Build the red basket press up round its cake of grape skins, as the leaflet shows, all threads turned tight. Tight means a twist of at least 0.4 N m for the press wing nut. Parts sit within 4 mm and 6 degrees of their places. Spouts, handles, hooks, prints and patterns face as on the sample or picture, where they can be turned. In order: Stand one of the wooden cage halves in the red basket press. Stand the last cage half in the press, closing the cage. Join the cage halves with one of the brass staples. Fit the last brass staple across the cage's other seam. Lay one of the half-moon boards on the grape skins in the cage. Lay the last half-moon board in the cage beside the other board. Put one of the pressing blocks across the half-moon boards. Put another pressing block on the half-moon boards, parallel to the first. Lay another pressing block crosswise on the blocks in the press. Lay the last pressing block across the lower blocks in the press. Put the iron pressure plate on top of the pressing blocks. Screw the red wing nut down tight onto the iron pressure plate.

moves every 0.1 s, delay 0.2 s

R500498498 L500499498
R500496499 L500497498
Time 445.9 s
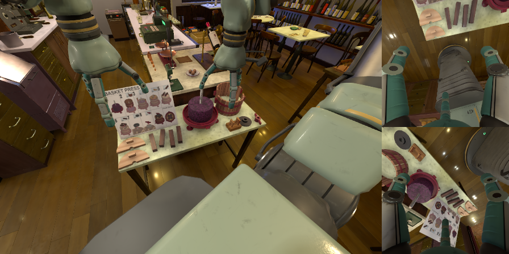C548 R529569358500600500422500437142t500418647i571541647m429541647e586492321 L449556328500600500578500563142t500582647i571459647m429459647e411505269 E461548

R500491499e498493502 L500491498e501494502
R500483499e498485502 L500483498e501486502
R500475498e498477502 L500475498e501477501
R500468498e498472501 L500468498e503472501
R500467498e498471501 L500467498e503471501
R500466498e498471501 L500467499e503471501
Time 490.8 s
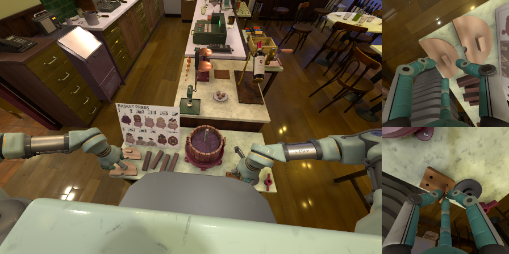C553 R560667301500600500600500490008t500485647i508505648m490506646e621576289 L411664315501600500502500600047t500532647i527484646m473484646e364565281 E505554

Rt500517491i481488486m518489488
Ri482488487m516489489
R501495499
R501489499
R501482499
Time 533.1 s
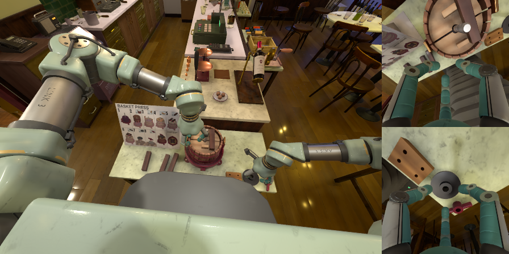C554 R576667302500600500598500522058t500463646i533519646m468519646e629567280 L495627326503600500600497491033t500532646i518489646m482490646e425545333 E505554

L437533497
L437533498500500501500
L437533498
L438533498
L438533498501500501500
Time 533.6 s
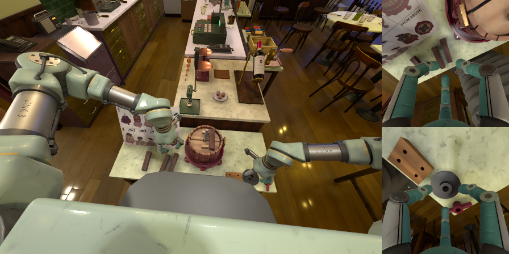C554 R576667302500600500598500522058t500463646i533519646m468519646e629567280 L470641325502600500600498491033t500532646i518489646m482490646e404552325 E505554

L438534498
L440535498
L446536498500499501500
L455535498e475520475
L469531499500500501500e485520483
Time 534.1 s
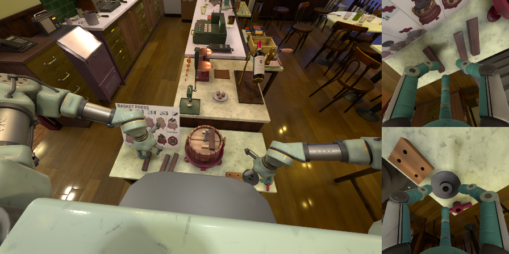C554 R576667302500600500598500522058t500463646i533519646m468519646e629567280 L446655325501600500600499491033t500532646i518489646m482490646e386558313 E505554

L483524499
L494515499
hold
hold
hold
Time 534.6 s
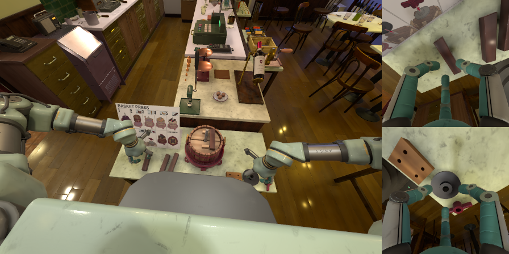C554 R577667302500600500598500522058t500463646i533519646m468519646e629567280 L436666325500600500600500491033t500532646i518489646m482490646e383564308 E505554

L500499499
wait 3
L501499499
hold
hold
L501501499t500503500i513493500m488492500
L501503499t500506500i515492500m486491500
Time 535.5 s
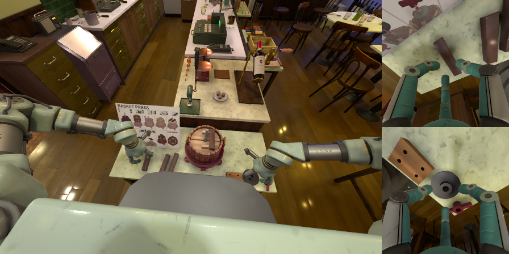C554 R576667302500600500598500522058t500463646i533519646m468519646e629567280 L436667325500600500600500491033t500532646i518489646m482490646e383564309 E505554

L501504500
L500504500m493496500
L500504500
L500506499
L501513499
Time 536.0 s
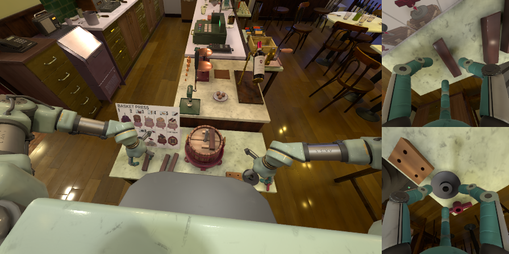C554 R576667302500600500598500522058t500463646i533519646m468519646e629567280 L436668325500600500600500491059t500538647i533482646m468481646e383566309 E505554

L501519499
L501520499
L500517500
L500510499
hold
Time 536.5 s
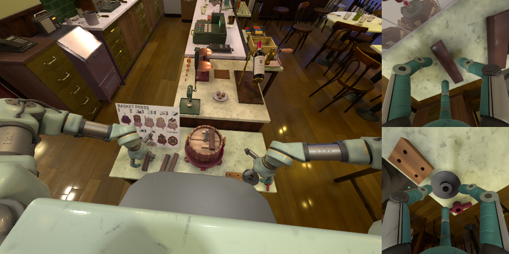C554 R576667302500600500598500522058t500463646i533519646m468519646e629567280 L437675325500600500600500491060t500538646i533481646m467481646e385570309 E505554

hold
hold
Lt500489500i492504500m508505500
Li490505502m509506502
Li490505502m509506502
Li489506500m511506500
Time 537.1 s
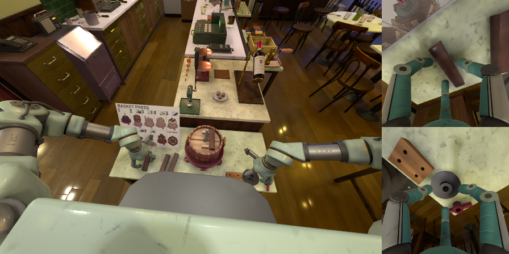C554 R576667302500600500598500522058t500463646i533519646m468519646e629567280 L436677325500600500600500491047t500530647i528484647m472484647e386571309 E505554

Lt500497500i490506499m510506499
Lt500499500
Lt500499500i494504499m507504499
Lt500498499i493505497m509506497
Lt500497499i491506496m511507496
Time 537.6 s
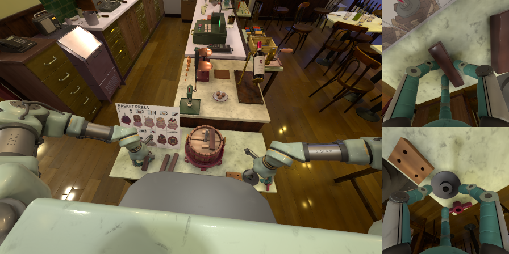C554 R576667302500600500598500522058t500463646i533519646m468519646e629567280 L436676325500600500600500491029t500528647i517490648m483490648e386571309 E505554

Lt500495499i491506495m511507495
Lt500493498
Lt500491498i496504497m507506495
hold
hold
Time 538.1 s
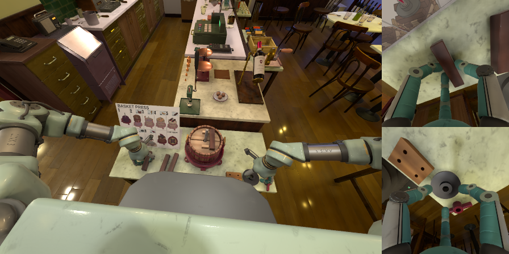C554 R576667302500600500598500522058t500463646i533519646m468519646e629567280 L436676325500600500600500491022t500529647i512493645m488492646e386571309 E505554

L501491500500499500500
L503482501500496500500
L511469505500486500500
L519460509500475501500
L528458515500464501500
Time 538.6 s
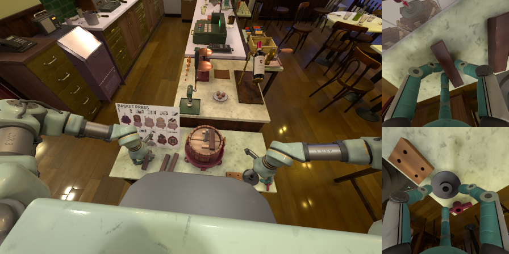C554 R576667302500600500598500522058t500463646i533519646m468519646e629567280 L437672326500600500600500496022t500528648i512493645m488491646e385569309 E505554

L533461518500457501500
L536465519499454501500
L537468520499452501500e525498520
L538470519499452501500e528498521
L538470519500451501500
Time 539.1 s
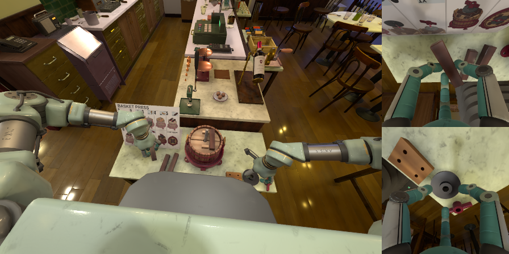C554 R576667302500600500598500522058t500463646i533519646m468519646e629567280 L450657333499600499587501550022t500528648i512493645m488491646e390566315 E505554

L537470519500451501500
L537470520500451501500
L537470520500452501500
L537470520500452502500
L537469519501452502500
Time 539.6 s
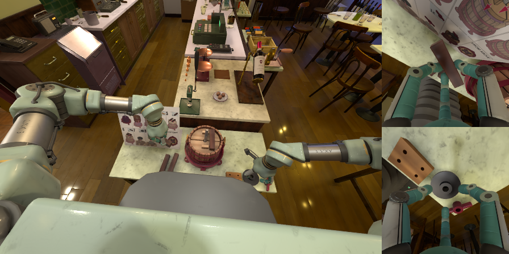C554 R576668302500600500598500522058t500463646i533519646m468519646e629567280 L465646341499600498536503593022t500528648i512493645m488491646e402566322 E505554

L537469519501451502500
L537469518501451502500
L537470517501451501500
L538470513501452502500
L539470510501452502500
